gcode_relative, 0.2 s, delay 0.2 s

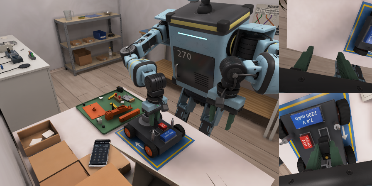R 440 74 935, 0 -1 -100, 100 -6 0, 19. L 363 337 1052, 0 1 -100, 2 -100 -1, 55. Base. Camera 945 579 1517, -55 -66 -51, -76 65 -2

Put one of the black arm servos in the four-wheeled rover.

T1 G91 G1 X-0.2 Y0.1 Z-10.4 A-0.1 B0.0 C0.4 S0.0
